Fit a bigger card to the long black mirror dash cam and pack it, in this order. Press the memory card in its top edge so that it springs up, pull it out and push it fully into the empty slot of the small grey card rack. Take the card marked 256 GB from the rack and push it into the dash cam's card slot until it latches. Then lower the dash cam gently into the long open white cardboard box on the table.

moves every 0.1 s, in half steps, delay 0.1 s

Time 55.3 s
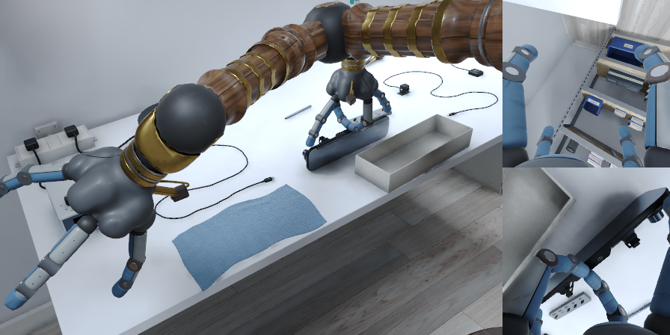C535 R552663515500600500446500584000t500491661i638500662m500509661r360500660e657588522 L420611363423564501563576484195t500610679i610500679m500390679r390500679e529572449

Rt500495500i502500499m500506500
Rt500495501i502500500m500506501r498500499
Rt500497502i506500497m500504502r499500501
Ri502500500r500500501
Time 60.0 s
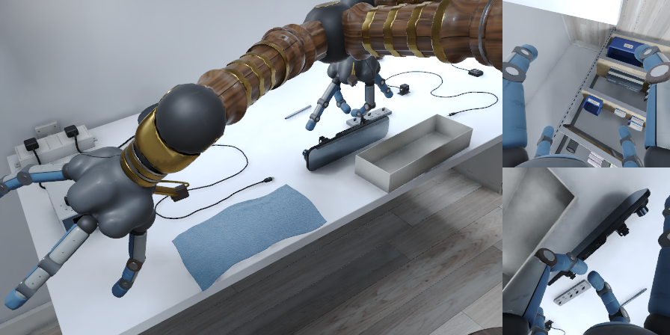C535 R553651516500600500446500584001t500500667i622501675m500520675r381501677e657583524 L420611363423564501563576484195t500610679i610500679m500390679r390500679e529572449

Rt500521492i432503508m499506509
Rt500508495m500501502
Ri487501499m500500501r513500498
Rt500501500i488499495m500498497r512500495
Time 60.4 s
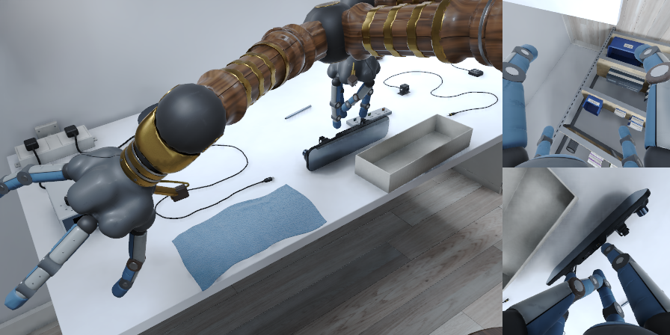C535 R553651516500600500446500584000t500525663i540505691m499532689r460503691e657583524 L420611363423564501563576484195t500610679i610500679m500390679r390500679e529572449

Rt500497503i487497481m500495484r513498482
Rt500483512i493496459m501493460r507497460
Rt500476515i506496450m501503449r495497450
Rt500473517i512498462m501502456r489499462
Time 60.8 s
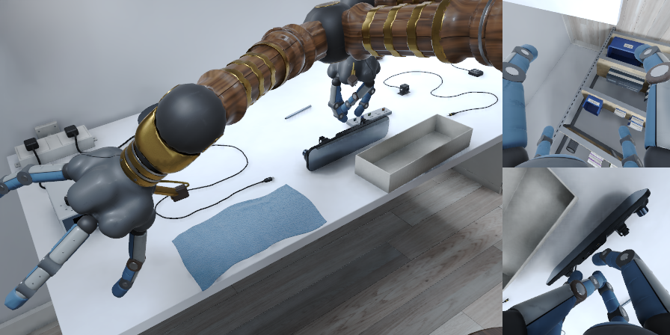C535 R553651516500600500446500584000t500526662i522502661m499535672r478501661e657583524 L420611363423564501563576484195t500610679i610500679m500390679r390500679e529572449

Rt500474516i510499482
Rt500493503i505500494m500504492r495500494
Rm500502498
Rm500501499
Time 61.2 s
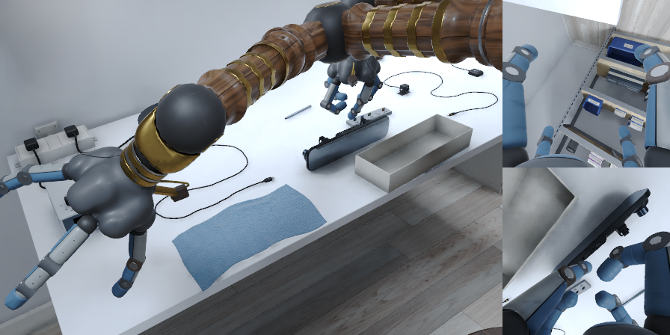C535 R553651516500600500446500584014t500500678i534500633m500534633r467500633e657583524 L420611363423564501563576484195t500610679i610500679m500390679r390500679e529572449

R504498502493500501500
R502498505485498504500m500500499
R500500509478496505500
R501500512473496505500
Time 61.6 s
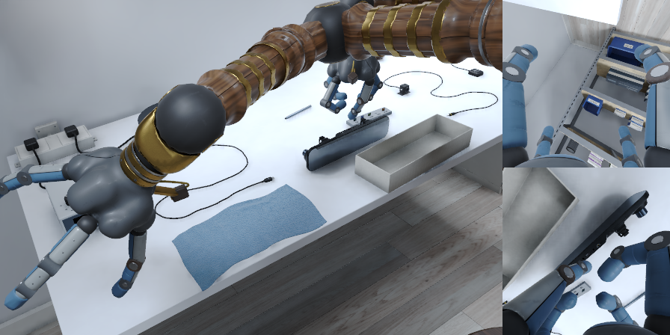C535 R553651516499600492445506583015t500500678i534500632m500534632r466500632e659585524 L420611363423564501563576484195t500610679i610500679m500390679r390500679e529572449

R501500512470496505500
R501500512470496507500
R501498512470496507500e494510495
R502500510470496507500
